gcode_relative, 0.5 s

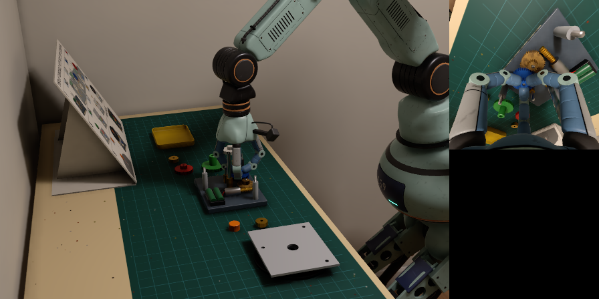R 480 125 34, -1 0 -100, 98 21 -1, 10, tips 0 -13 132, 11 6 132, -11 6 132. Base. Camera 779 1306 621, -20 -90 -40, -97 23 -3

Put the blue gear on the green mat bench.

G91 G1 X2.8 Y-6.8 Z81.8 A0.1 B-0.3 C-3.1 S0.0
